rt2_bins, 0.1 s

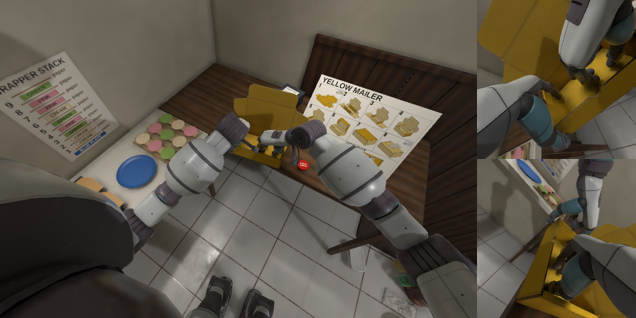R 629 60 825, 25 0 -97, 17 98 5, 27, tips 21 35 153, 30 83 155, 6 81 154. L 606 216 849, 2 29 -96, -100 5 -1, 53, tips 24 -9 154, 44 -114 155, 7 -50 80. Base. Camera 109 23 1521, 51 18 -84, 34 -94 0

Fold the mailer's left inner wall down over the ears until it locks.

0 128 128 128 128 128 128 231 128 128 128 129 127 128 128 128 128 128 130 128 128 128 128 144 128 128 128 128 128 128 128 128 128 128 128 128
